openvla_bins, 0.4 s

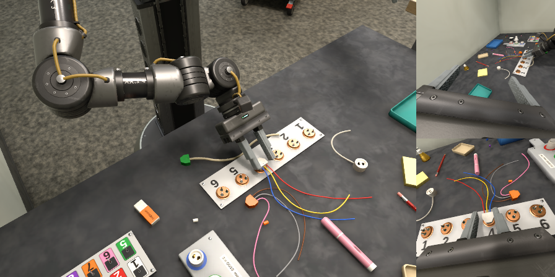R 124 48 717, 49 87 7, -80 48 -36, 33. L 483 -333 704, -22 91 -36, -83 2 56, 110. Base. Camera 625, -3 -63 -78

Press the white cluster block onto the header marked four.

125 122 121 143 119 134 31 128 128 128 128 128 128 255 128 128 128
